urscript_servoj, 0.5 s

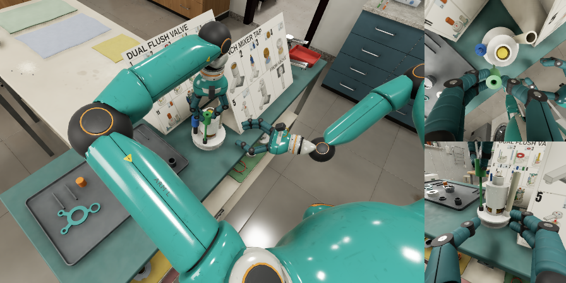R joints 119 55 -116 133 155 53 25, 477 50 88, 61 75 -24, 79 -60 15, 50, tips 0 -34 146, 12 33 147, -12 33 146. L joints 125 65 -81 95 -72 94 -44, 516 164 170, 1 1 -100, -21 -98 -1, 17, tips 0 17 145, 12 -17 147, -12 -18 146. Torso joints 408. Base. Camera 74 313 666, 56 -22 -80, -28 -96 6
servoj([2.0724, 0.9517, -2.0209, 2.3229, 2.7025, 0.9319, 0.4304]) # right
rq_move(153) # right
set_thumb([0.000, -0.034, 0.146]) # right
set_index([0.012, 0.033, 0.147]) # right
set_middle([-0.012, 0.033, 0.146]) # right
servoj([2.1820, 1.1275, -1.4087, 1.6603, -1.2483, 1.6465, -0.7649]) # left
rq_move(221) # left
set_thumb([0.000, 0.017, 0.145]) # left
set_index([0.012, -0.017, 0.147]) # left
set_middle([-0.012, -0.018, 0.146]) # left
set_torso([0.408])
set_base([0.000, 0.000, 0.0000])

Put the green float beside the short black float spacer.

rq_move(152) # right
set_thumb([0.000, -0.034, 0.145]) # right
servoj([2.1113, 1.1288, -1.4502, 1.7175, -1.3050, 1.5473, -0.7428]) # left
rq_move(250) # left
set_thumb([0.000, 0.007, 0.141]) # left
set_index([0.012, -0.008, 0.144]) # left
set_middle([-0.012, -0.010, 0.143]) # left
set_base([0.000, 0.000, 0.0001])
